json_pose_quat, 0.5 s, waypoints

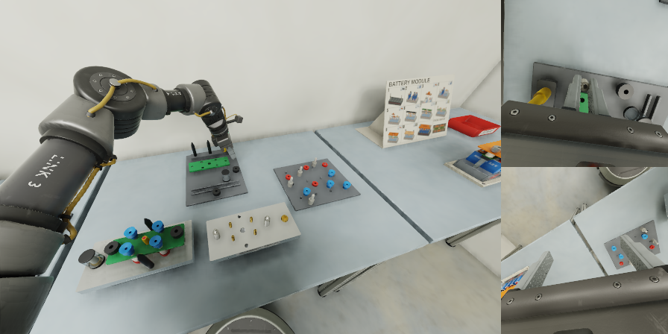R 341 -457 1211, 0 0 -100, 0 100 0, 110. L 695 90 900, 8 -29 -95, -97 -26 0, 13. Base. Head 1 43. Camera 134 2 1352, 73 1 -68, 2 -100 0
{"right": {"position": [0.341, -0.457, 1.211], "rotation": [0.000, 0.000, -1.000, 0.000], "gripper": 0.110}, "left": {"position": [0.695, 0.090, 0.900], "rotation": [0.092, 0.785, -0.601, 0.121], "gripper": 0.013}, "base": [0.000, 0.000, 0.000], "head": [0.020, 0.751]}

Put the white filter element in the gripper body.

{"right": {"position": [0.340, -0.457, 1.212]}, "left": {"position": [0.624, 0.048, 0.941], "gripper": 0.000}, "head": [0.017, 0.750]}
